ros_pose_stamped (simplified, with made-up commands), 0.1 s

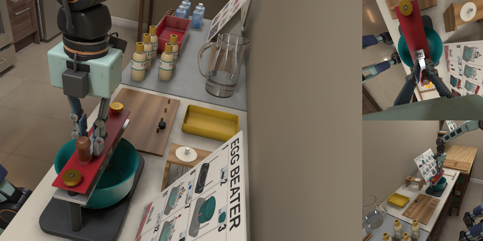R 500 -54 999, 1 0 -100, 100 -2 1, 17. Base. Camera 672 -449 1380, -3 81 -59, 98 15 15
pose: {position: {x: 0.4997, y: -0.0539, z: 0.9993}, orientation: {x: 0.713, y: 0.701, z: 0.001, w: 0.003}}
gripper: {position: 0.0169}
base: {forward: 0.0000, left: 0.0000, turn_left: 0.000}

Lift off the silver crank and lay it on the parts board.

pose: {position: {x: 0.4998, y: -0.0539, z: 1.0027}, orientation: {x: 0.713, y: 0.701, z: 0.001, w: 0.004}}
gripper: {position: 0.0000}
base: {forward: 0.0001, left: 0.0000, turn_left: 0.000}
